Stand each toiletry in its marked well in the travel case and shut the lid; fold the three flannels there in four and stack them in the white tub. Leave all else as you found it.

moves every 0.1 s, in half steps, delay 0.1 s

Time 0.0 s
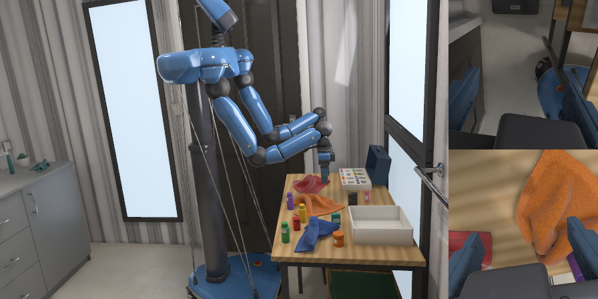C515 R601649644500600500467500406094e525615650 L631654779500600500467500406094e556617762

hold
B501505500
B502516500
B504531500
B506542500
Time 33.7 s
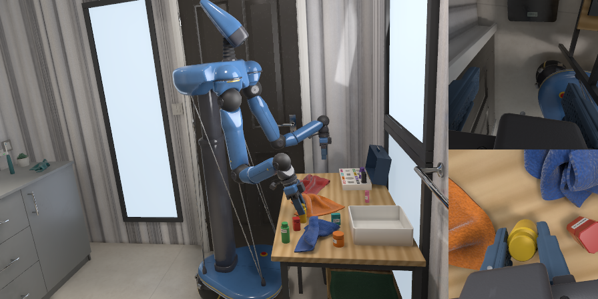C515 R564667600530594486458500409031e505640671 L644672804500600500467500406094e569634787

hold
R500488500
R503472501
R507456506
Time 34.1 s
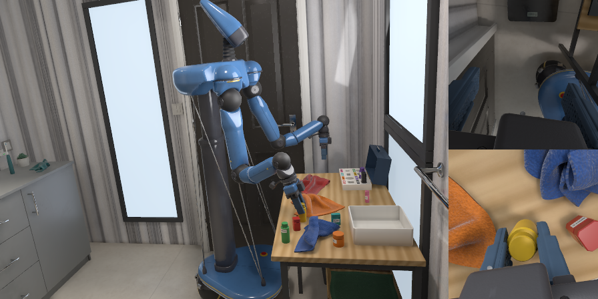C515 R564665600530594486458500409031e505640670 L644672804500600500467500406094e569634787

R514446516
R533444530
R547450546
R555464561500498500500
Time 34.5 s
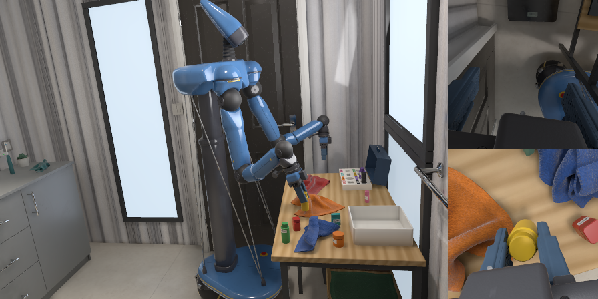C515 R569654605530594486458500409031e508640667 L644672804500600500467500406094e569634787

R557478568500496500500
R557488573502494499500
R557496577501492497500
R557500577499492498500
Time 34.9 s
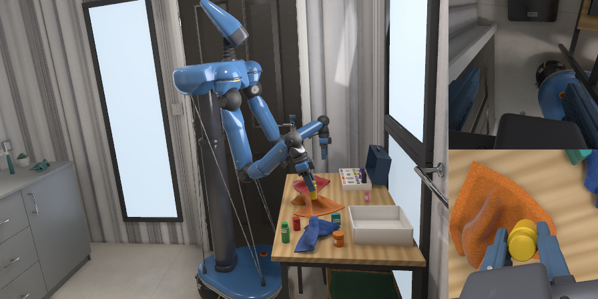C515 R582649621531594487461500408031e512639668 L644672804500600500467500406094e569634787

R557500577500494500500
R557500577502494499500
R557502577502492499500
R557500579502492499500
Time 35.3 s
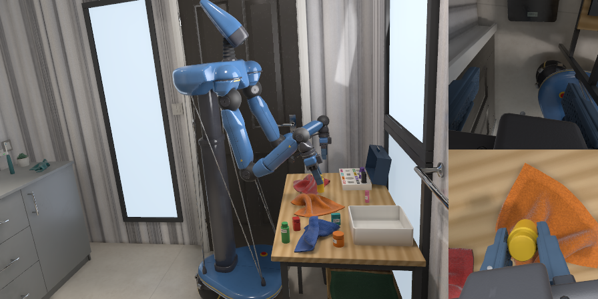C515 R595650638532594488466500406031e515639671 L644672804500600500467500406094e569634787

R557500577500494500500
R557500577500494500500
R557500577502492499500
R557500577501492497500
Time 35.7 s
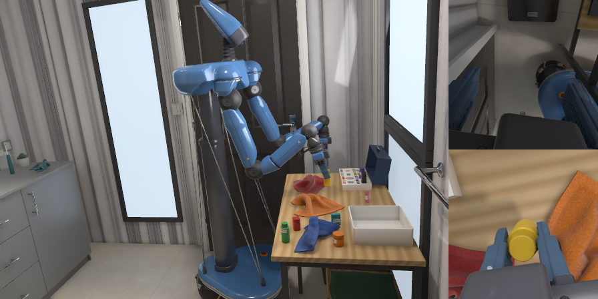C515 R608650656532594490471499404031e522638674 L644672804500600500467500406094e569634787

R557500577499492498500
R557500577500492500500
R557498577502494499500
R557498577502494499500
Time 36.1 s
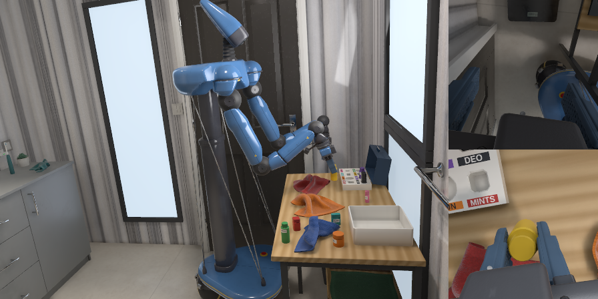C515 R621650673533594491477499403031e531635678 L644672804500600500467500406094e569634787

R557500577502492499500
R557500579500492500500
R557500577500494500500
R557498577501494497500
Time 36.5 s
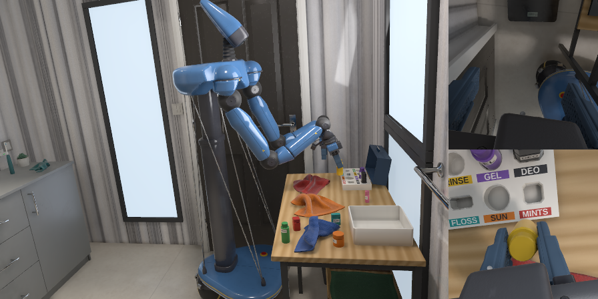C515 R634650691533594493482499402031e542630684 L644672804500600500467500406094e569634787

R556500575501492497500
R557502562500494500500
R562504545500496500500
R569508524
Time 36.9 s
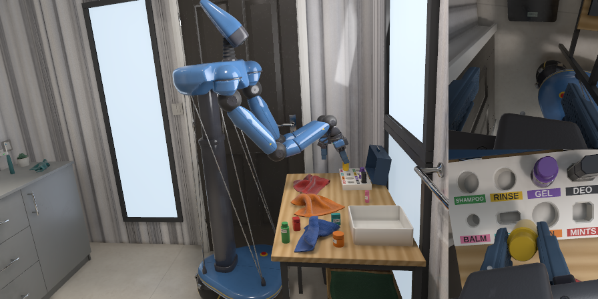C515 R647651706533594495486499401031e553623691 L644672804500600500467500406094e569634787

R570514504502498499500
R566516493
R557518492
R538516492
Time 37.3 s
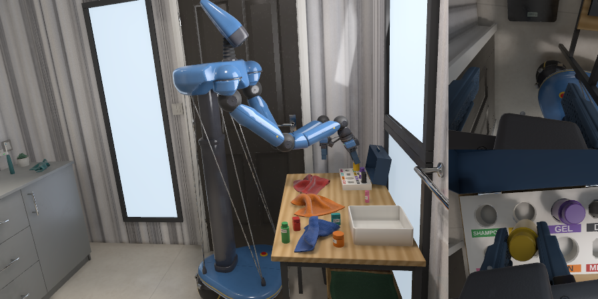C515 R662654707533594496487500401031e564612693 L644672804500600500467500406094e569634787

R519512493
R506506493
hold
hold
